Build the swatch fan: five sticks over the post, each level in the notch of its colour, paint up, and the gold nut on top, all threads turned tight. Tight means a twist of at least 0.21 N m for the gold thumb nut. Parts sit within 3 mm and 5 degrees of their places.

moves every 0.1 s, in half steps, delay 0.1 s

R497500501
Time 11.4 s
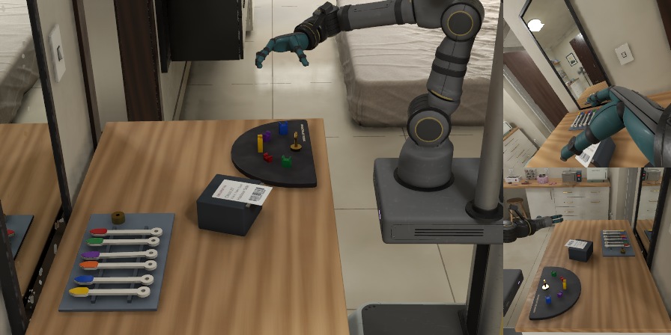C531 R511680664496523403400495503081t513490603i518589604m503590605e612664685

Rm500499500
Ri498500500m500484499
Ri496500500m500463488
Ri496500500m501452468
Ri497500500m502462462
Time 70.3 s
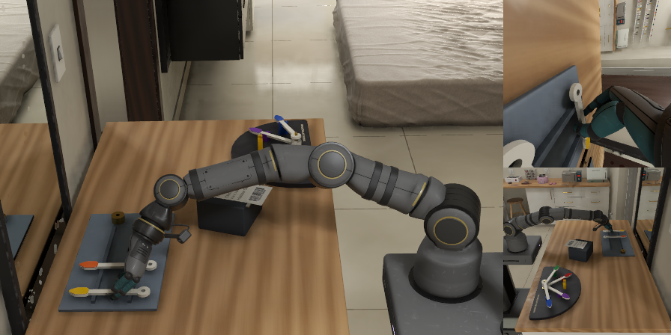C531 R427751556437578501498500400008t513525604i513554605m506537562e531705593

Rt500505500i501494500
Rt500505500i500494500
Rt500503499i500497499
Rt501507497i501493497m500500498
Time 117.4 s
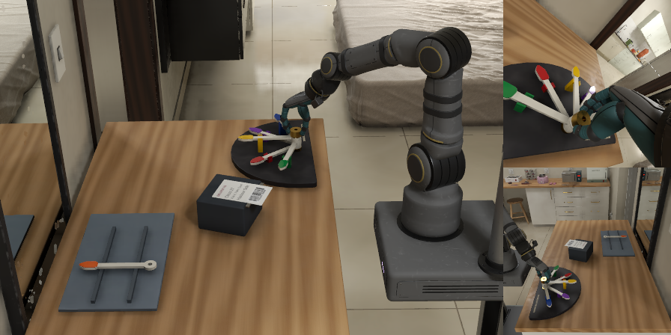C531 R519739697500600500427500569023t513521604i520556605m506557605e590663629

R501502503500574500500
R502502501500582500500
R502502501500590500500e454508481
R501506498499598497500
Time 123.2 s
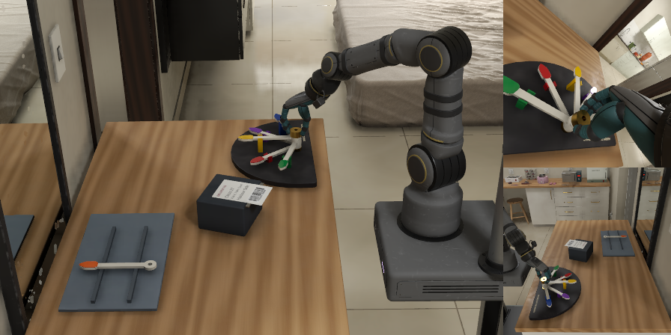C531 R519740697500600500425500566023t513521605i520557605m506557605e591663630

R499498502500574500500
R499496502500580500500
R499496504500588500500
R497496503500594500500
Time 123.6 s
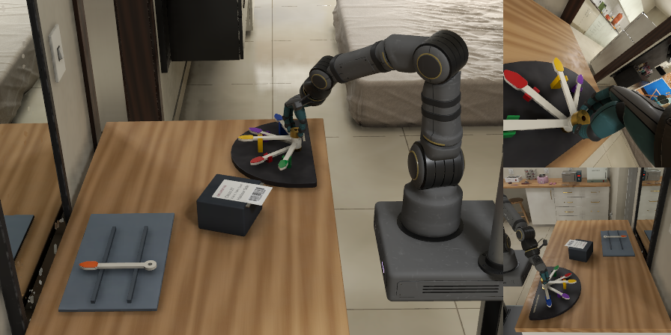C531 R520740697501600500457501590023t514521605i520557605m506557605e587664627

R499502502500596500500
R499502502501598503500
R500500500501612503500
R500500500502624501500e456550664
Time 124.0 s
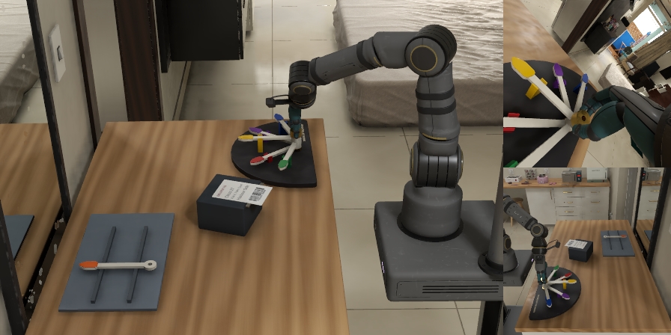C531 R520740697500600499514501599023t514521605i520557605m506556605e586665647

R498502499501622498500t500512497i499494499
R498502499501602496500t500509498i499496499m500496499
R499500497501564496500t501503500i500499500m500499500
R501498498501522498500t502499500i500501500m500501500
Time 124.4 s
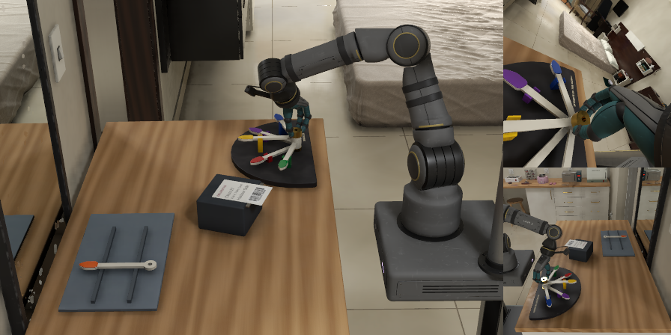C531 R519740697500600500574500567023t512520605i520556605m506556605e575673664

R501500498500472500500t502499500i500502500m500501500e518488489
R501500498500432500500t501498500i500503500m500502500
R500500500500398500500t501498500i500503500m500503500
R499498502500382500500t500494500i500506500m500507500e567450389
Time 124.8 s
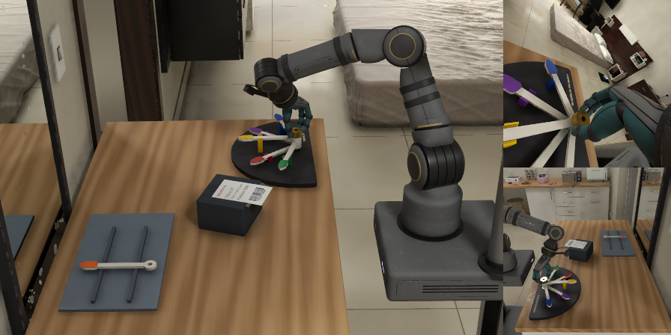C531 R519740697500600500554500584029t513518605i520559605m506559606e581669659

R499496502498392499500t500494500i500506500m500507500
R500496500498412499500e502476335
R497498501500428500500t499498500
R496494501501430503500
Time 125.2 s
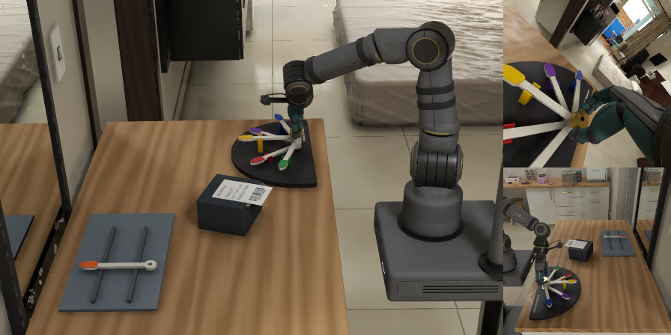C531 R520740697501600498503502600040t513513605i520565605m506565606e585664633

R497494503501424503500
R499496502500418500500
R499498502500418500500
R497500501500422500500
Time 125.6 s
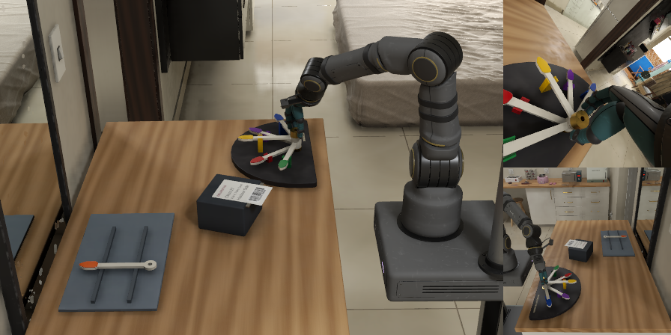C531 R520739697500600499458501591041t513512605i520565605m506566606e588664626

R497500501500428500500
R499500502500430500500
R499498502500428500500
R499498502500422500500
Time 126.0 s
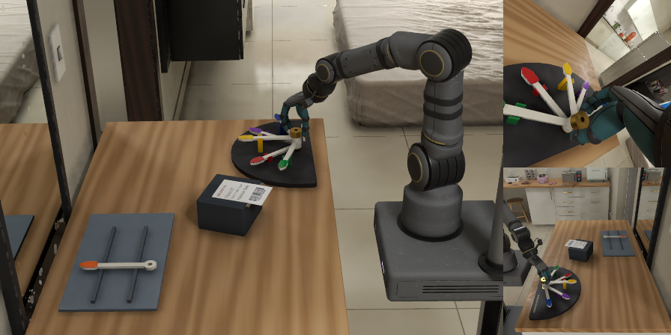C531 R519739697500600499419501559041t513512605i520565605m506566606e591663631

R499500502500408500500
R499502502500392500500
R499502502499376502500
R500502500499366502500
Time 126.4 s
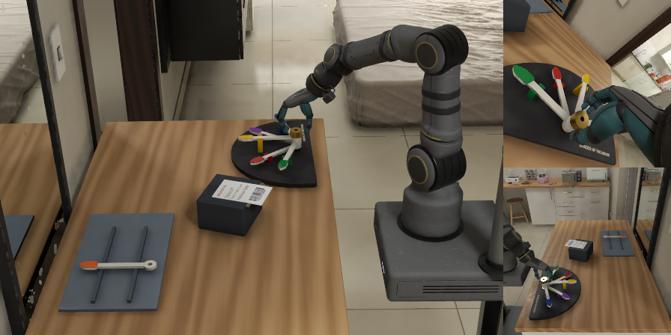C531 R519739697501600499401501511041t513512605i520565605m506566606e588664641

R500504500499362502500
R500504500499360502500e450540604
R500504500500360500500
R500502500500364500500t500505499i500497500m500496499
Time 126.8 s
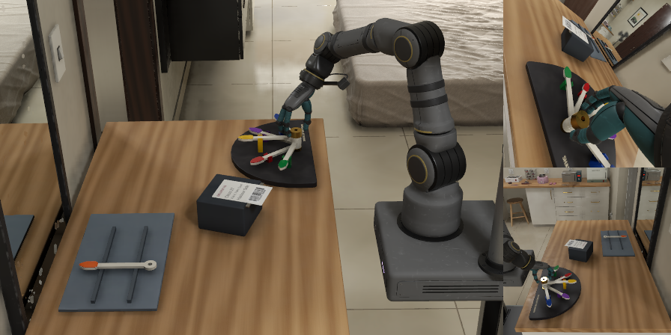C531 R519739697500600500426500433041t513512605i520565605m506566606e579670659

R500500500500380500500t500507499i500495500m500494499
R498500499498402499500
R498502499498440499500t500505500i500495500m500495500
Ri500495500m500496500
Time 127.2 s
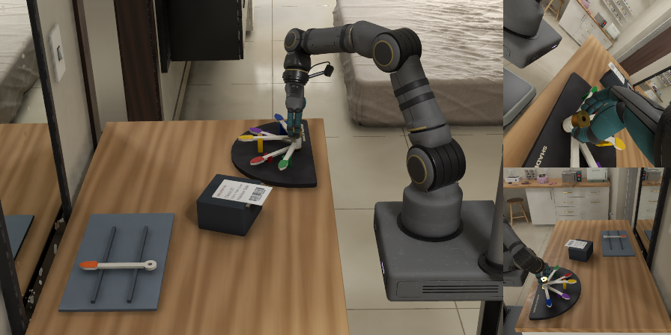C531 R519740697500600500487500401030t513518604i520561605m506561605e571678668

Rt500503500i500495500m500496500
Rt500499500i500495500m500495500
Rt500502500i499499500m500499500
Rt501507498i499498499m500498499
Rt501512497i499496498m500497498
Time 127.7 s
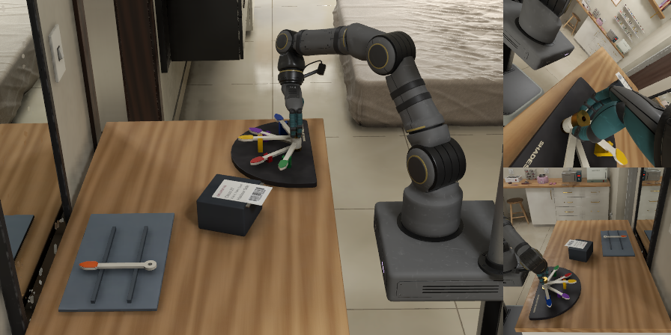C531 R519740697500600499494499400026t513519605i520557606m506557605e570678668

hold
Ri499494499m499495499
R500500500502520501500
R500500500502550501500t500506499i500496499m500496499
R500500500502588501500
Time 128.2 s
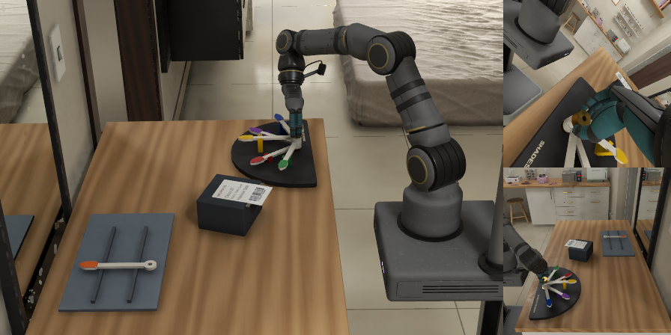C531 R519740697500600500482500402024t513521604i520557605m505557605e572676667

R500500500500616500500
R500500500500634500500t501508499
R500498500500640500500t501510498i499496499
R500498500500642500500t502511498m499495499
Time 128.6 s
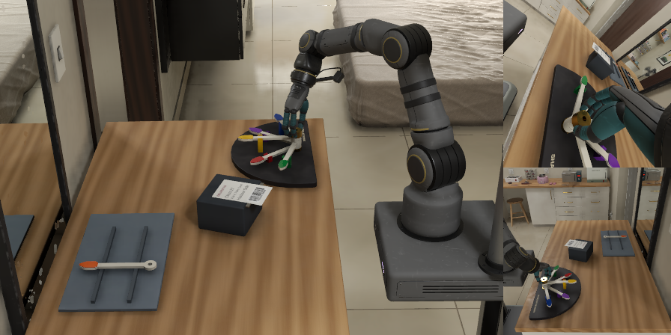C531 R519740697500600500426500432024t512520604i521556605m506558605e581668655

R499498502500642500500m499495498
R497498501500638500500t502510498i499495499m499494498
R497498501500630500500
R497498501502614501500
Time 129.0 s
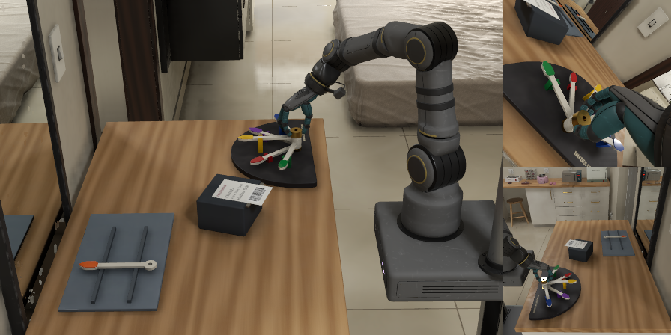C531 R519740697501600499401501512024t512521604i520557605m505558605e589663637

R497498501502596501500
R499500502502582501500
R499500502499574502500t501508498i499495499m500495498
R499498504499572502500t501506499i499496500m500496499e482502471
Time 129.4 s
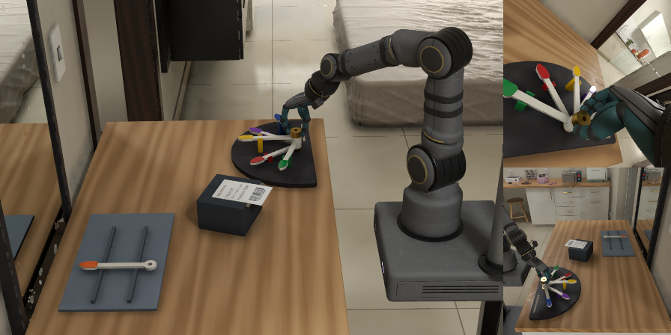C531 R519740697501600500424500565024t513521604i520557605m505558605e591663630

R499498504500574500500
R499498504500580500500i499496499
R499496502500588500500
R499498502500596500500
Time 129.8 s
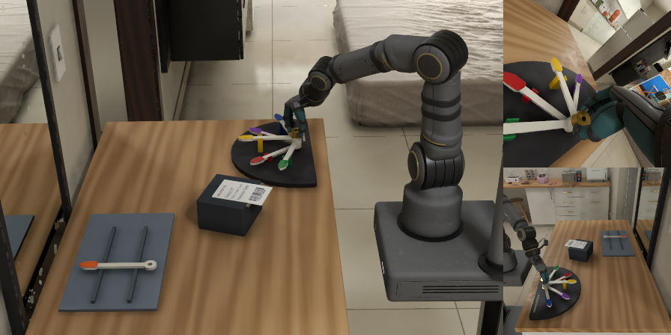C531 R519740697500600499467501594024t513520605i520557605m505557605e587664627

R501502503500602500500
R500502500502614501500
R500500500502626501500t500508498
R500502500502626501500t500510498i499496499m500496499
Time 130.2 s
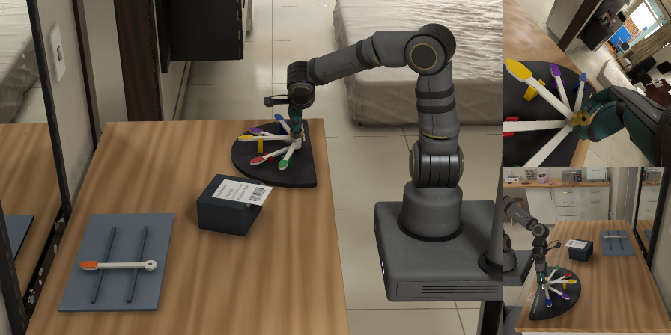C531 R519740697500600499523501597024t513520605i520557605m505557605e584666650

R500502500501614498500i499495499
R501500498501582498500t501505499i500498499m500498499e450540559
R501498498501546498500t501500500i500501500m500501500
R501498498501496498500t501499500i500502500
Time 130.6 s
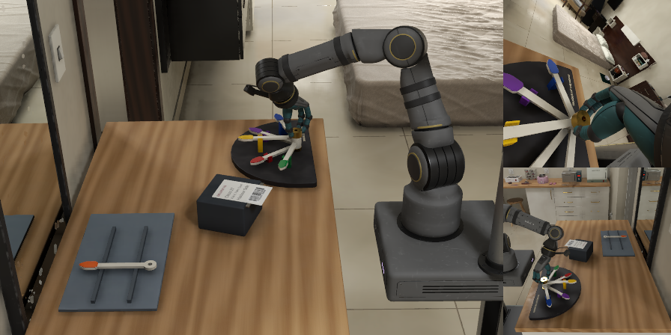C531 R519740697500600500576500565024t511520604i520557605m505557605e575673663

R501500498500452500500t501498500i500502500m500502500
R500500500500412500500t501498500i500503500m500503500
R499498504500384500500t501496500i500503500m500504500
R499496502500376500500t501494500i500506500m500506500
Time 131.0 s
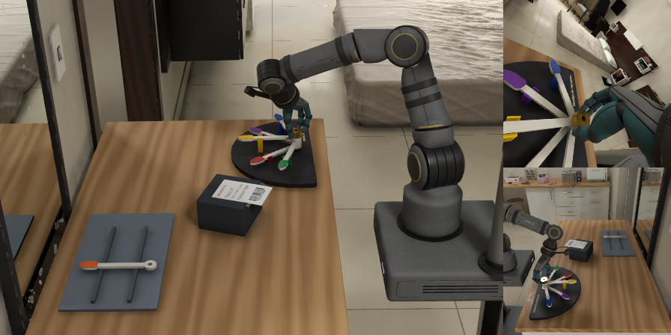C531 R519740697499600500553500585029t512518605i520560605m505560605e582667654

R499494502498384499500i500505500m500505500
R500494500500394500500t500497500i500504500
R497494501502400501500
R497494501503404503500
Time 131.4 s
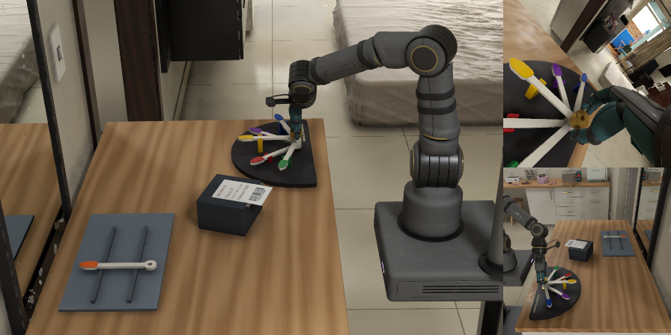C531 R520740697501600499486502599040t513513605i520565605m505565605e585664627

R497496501501410503500
R497500501500418500500
R497502501500424500500
R497500501500426500500
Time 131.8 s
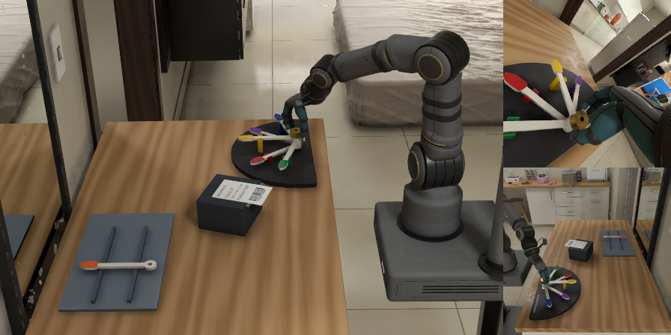C531 R519739697500600500433500574040t513513605i520565605m505565605e590663628

R497498501500426500500
R499500502500414500500
R500500500500400500500
R499502502500382500500
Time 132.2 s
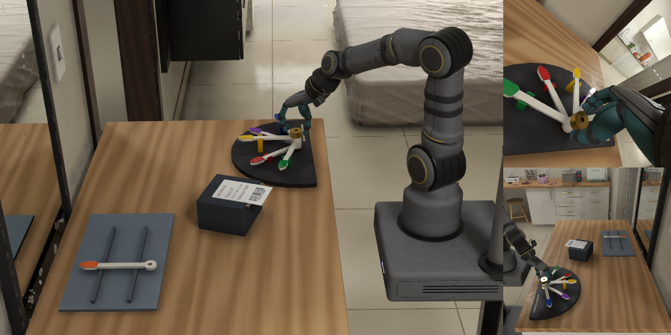C531 R520739697501600499405501532040t513513605i520565605m505565605e591663635

R499502502502370501500
R501504503502360501500
R499502502499358502500e448534605
R500502500498356499500
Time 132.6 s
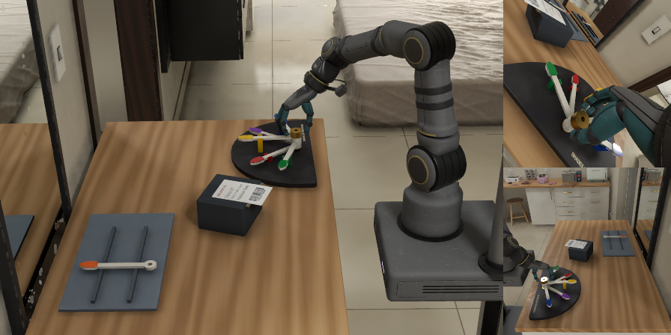C531 R520739697500600501407501462040t513513605i520565605m505565605e582666651

R500502500498358499500t500502500
R500502500500368500500t500506500i500495500m500495500
R498502499500386500500t500506500
R498502499500420500500t500505500m500495500
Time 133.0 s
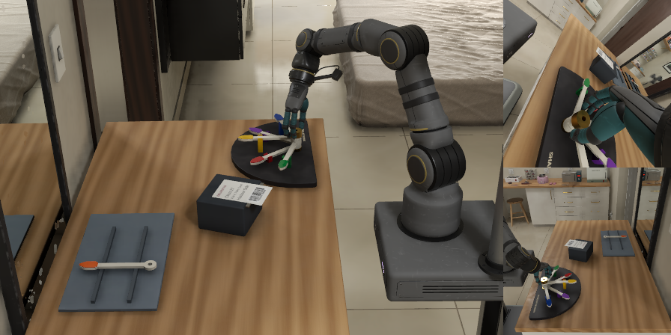C531 R519740697500600500467500406035t513516605i520563605m505563605e573675666

R499502497498456499500t500505500i500496500m500495500
Rt500504500i500496500m500495500
R499500497500498500500t500504500i500496500m500495500
R498500499t500499500i500496500m501500500
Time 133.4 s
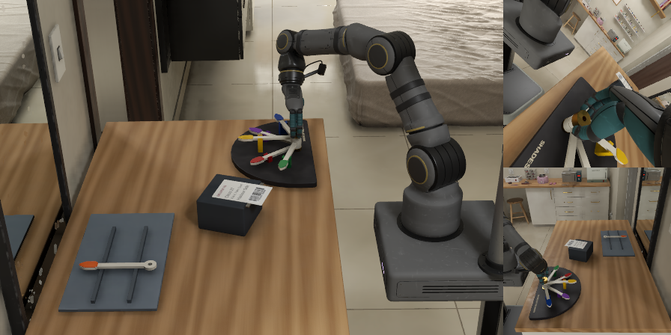C531 R519740697500600500494500400026t513520605i520558605m505558605e570678668

Rt500503499i499500500m500499499
Rt500508499i499499500m500497499
R500500500t501512497i499497499m499495498
R500500500500518500500t502522493i499490497m499490496
R500500500500546500500t504533485i498483494m499484493
